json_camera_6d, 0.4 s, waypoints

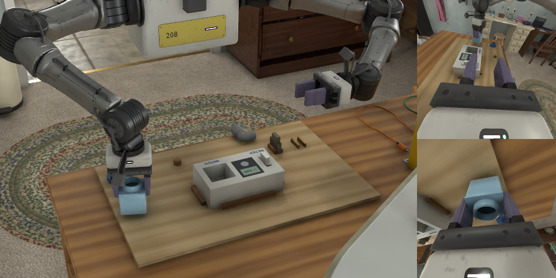R -171 108 1347, 1 85 53, -100 6 -8, 57. L 235 -110 1473, -92 20 -34, -39 -48 78, 36. Base. Camera 883, 0 -85 -53
{"right": {"position": [-0.171, 0.108, 1.347], "rotation": [0.097, 0.531, -0.842, -0.995, 0.057, -0.079], "gripper": 0.057}, "left": {"position": [0.235, -0.110, 1.473], "rotation": [0.007, -0.852, -0.523, -0.394, -0.483, 0.782], "gripper": 0.036}, "base": [0.000, 0.000, 0.000]}

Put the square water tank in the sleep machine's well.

{"right": {"position": [-0.056, 0.035, 1.349], "rotation": [0.268, 0.511, -0.817, -0.964, 0.147, -0.224], "gripper": 0.053}, "left": {"position": [0.235, -0.110, 1.473], "rotation": [0.006, -0.853, -0.522, -0.394, -0.482, 0.783], "gripper": 0.036}, "base": [0.000, 0.000, 0.000]}
